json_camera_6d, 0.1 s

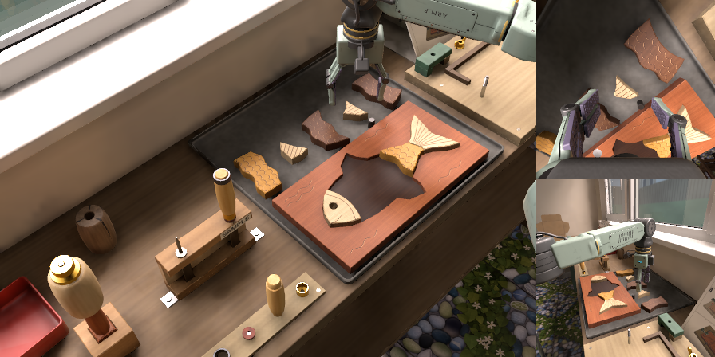R 177 -172 1182, 6 65 76, 100 0 -8, 82. Base. Camera 876, -7 -64 -76
{"arm": {"position": [0.177, -0.172, 1.182], "rotation": [0.056, -0.763, 0.644, 0.996, 0.002, -0.084], "gripper": 0.082}, "base": [0.000, 0.000, 0.000]}

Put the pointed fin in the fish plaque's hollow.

{"arm": {"position": [0.178, -0.166, 1.189], "rotation": [0.053, -0.766, 0.641, 0.996, -0.003, -0.085], "gripper": 0.082}, "base": [0.000, 0.000, 0.000]}
